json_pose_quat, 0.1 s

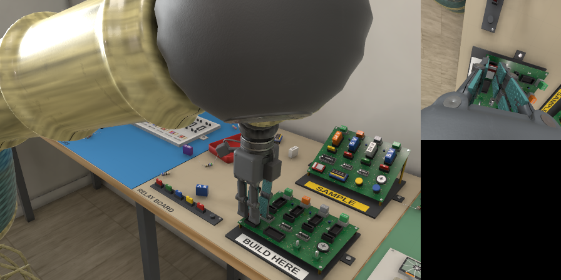R 541 -411 62, 0 0 -100, 99 11 0, 19. Base. Camera 56 -838 556, 58 67 -46, 76 -65 0
{"arm": {"position": [0.541, -0.411, 0.062], "rotation": [0.002, 0.668, 0.744, 0.001], "gripper": 0.019}, "base": [0.000, 0.000, 0.000]}

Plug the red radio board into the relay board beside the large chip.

{"arm": {"position": [0.541, -0.410, 0.058], "rotation": [0.001, 0.669, 0.743, 0.001], "gripper": 0.011}}
